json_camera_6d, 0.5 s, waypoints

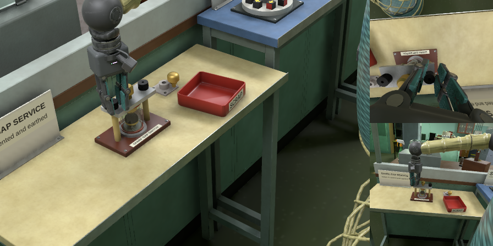R -165 -50 1448, 5 82 57, -87 32 -38, 24. Base. Camera 918, -6 -82 -58
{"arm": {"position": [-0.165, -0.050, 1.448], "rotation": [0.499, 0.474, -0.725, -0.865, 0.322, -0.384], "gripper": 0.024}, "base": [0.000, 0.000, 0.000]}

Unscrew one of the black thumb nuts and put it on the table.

{"arm": {"position": [-0.158, -0.056, 1.458], "rotation": [0.985, 0.053, -0.166, -0.167, 0.569, -0.805], "gripper": 0.000}, "base": [0.000, 0.000, 0.000]}
